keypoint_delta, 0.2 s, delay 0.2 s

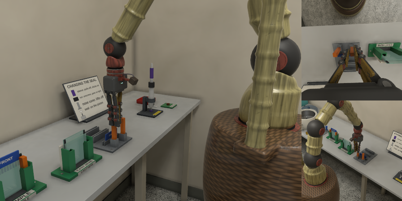R -128 345 920, 0 100 0, -45 0 -89, 16. Camera 1266, 0 28 96, 100 -1 0

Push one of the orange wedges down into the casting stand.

R500500500497500493504500507
